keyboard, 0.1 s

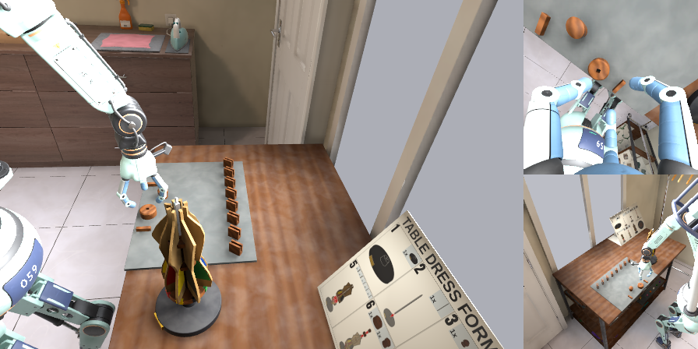R -281 607 669, 0 100 5, 32 5 -95, 61, tips 0 -39 146, 34 19 147, -33 20 147. Base. Camera 717, 4 61 79, 100 -7 0

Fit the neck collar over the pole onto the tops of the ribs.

> a5 f15 w9 k1 q4
